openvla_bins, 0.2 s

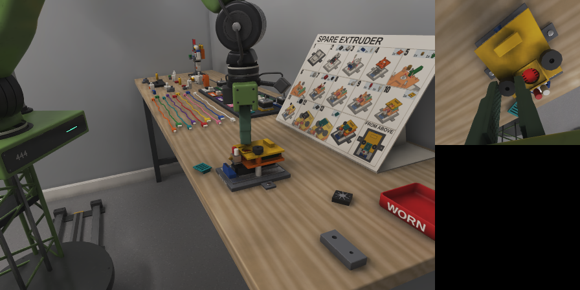R 63 -6 655, 6 92 38, -3 39 -92, 20. Base. Camera 317, -7 -92 -38

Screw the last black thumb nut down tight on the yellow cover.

128 128 129 127 130 128 31 128 128 128
